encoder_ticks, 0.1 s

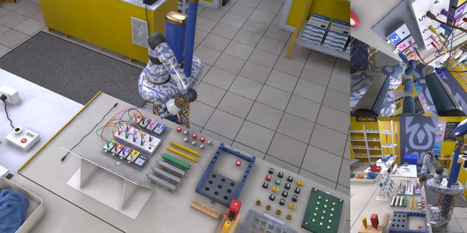R joints -23 36 38 107 -43 82 145, 354 208 988, 9 -59 -80, 45 -70 56, 0, tips 0 -6 148, 6 3 149, -6 4 149. Torso joints 574. Base. Camera 1518 870 2382, -62 -31 -72, -49 87 4
1786,2462,2486,3269,1558,2978,3693,0,0,-6,148,6,3,149,-6,4,149,574,0,0,2048

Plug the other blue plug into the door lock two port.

1749,2482,2445,3280,1505,2933,3803,12,0,10,140,-14,-8,135,14,-8,136,574,0,0,2048
